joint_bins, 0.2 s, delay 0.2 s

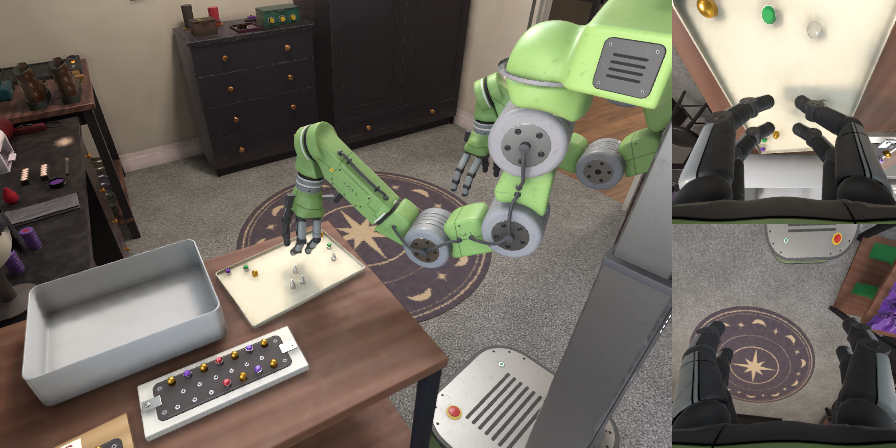R joints -11 -53 93 79 105 165 26, 362 -142 61, 0 0 -100, 0 100 0, 126, tips 18 -74 147, 18 74 147, -18 74 147, -18 -74 147. L joints 20 -3 49 81 90 165 63, 472 402 63, 5 26 -96, -97 23 1, 22, tips 19 19 147, 18 -19 146, -18 -19 147, -18 19 147. Torso joints 621. Base. Camera -209 836 705, 63 -51 -59, -65 -76 -4

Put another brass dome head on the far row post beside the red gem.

128 128 128 128 128 128 128 255 128 128 128 128 128 128 128 128 128 128 128 128 111 138 121 121 127 127 145 45 128 128 128 128 128 128 128 128 128 128 128 128 128 128 128 128
